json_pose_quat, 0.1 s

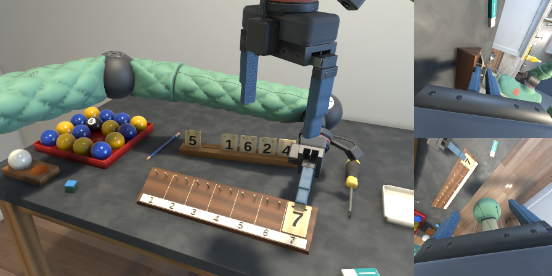R 638 -69 1142, 0 0 -100, 0 -100 0, 110. L 789 -10 891, -66 -48 -58, -47 -34 81, 12. Camera 353 -362 1316, 46 75 -48, 85 -52 0
{"right": {"position": [0.638, -0.069, 1.142], "rotation": [0.000, 1.000, -0.001, -0.001], "gripper": 0.110}, "left": {"position": [0.789, -0.010, 0.891], "rotation": [0.408, 0.791, -0.406, -0.209], "gripper": 0.012}}

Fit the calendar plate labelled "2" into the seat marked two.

{"right": {"rotation": [0.001, 1.000, -0.001, -0.001]}, "left": {"position": [0.791, -0.008, 0.894]}}
